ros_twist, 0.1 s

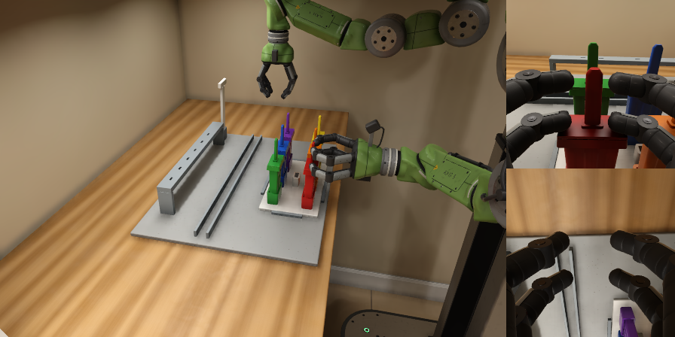R 508 -304 151, 0 1 -100, -100 1 0, 32, tips 19 -24 147, 18 24 146, -18 24 147, -18 -24 147. L 363 79 148, 100 0 0, 0 -100 0, 24, tips 18 20 130, 18 -20 130, -18 -23 130, -18 22 130. Base. Camera 297 865 549, 21 -85 -49, -97 -24 0

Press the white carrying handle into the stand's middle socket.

right_twist: {linear: {x: 0.021, y: 0.010, z: 0.239}, angular: {x: 0.41, y: -0.04, z: 0.00}}
right_gripper: {position: 0.033}
right_thumb: {thumb_x: 0.000, thumb_y: 0.000, thumb_z: 0.000}
right_index: {index_x: 0.000, index_y: 0.000, index_z: 0.000}
right_middle: {middle_x: 0.000, middle_y: 0.000, middle_z: 0.000}
right_ring: {ring_x: 0.000, ring_y: 0.000, ring_z: 0.000}
left_twist: {linear: {x: -0.048, y: 0.001, z: 0.117}, angular: {x: -0.01, y: 0.37, z: 0.00}}
left_gripper: {position: 0.024}
left_thumb: {thumb_x: 0.000, thumb_y: 0.000, thumb_z: 0.000}
left_index: {index_x: 0.000, index_y: 0.000, index_z: 0.000}
left_middle: {middle_x: 0.000, middle_y: 0.000, middle_z: 0.000}
left_ring: {ring_x: 0.000, ring_y: -0.011, ring_z: 0.001}
cmd_vel: {linear: {x: 0.000, y: 0.000}, angular: {z: 0.00}}
